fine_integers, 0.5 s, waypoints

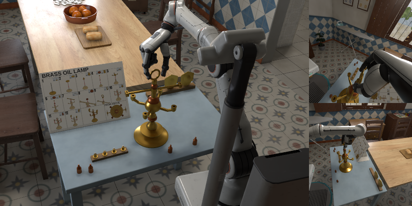R 546 179 1128, -33 -1 -95, -24 97 8, 32, tips 21 30 177, 21 103 178, 9 64 89, -14 61 79, -31 59 72. Camera -686 578 1975, 75 -24 -62, -27 -96 5
54597,17921,112788,3527,-27888,-517,3210,2148,2982,17660,2140,10279,17805,894,6365,8925,-1431,6118,7943,-3117,5914,7204

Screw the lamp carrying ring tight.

55319,16058,112588,3312,-27651,-2198,4079,2161,2345,17661,2157,10917,17808,894,6284,10206,-1419,5796,9103,-3046,5649,7918
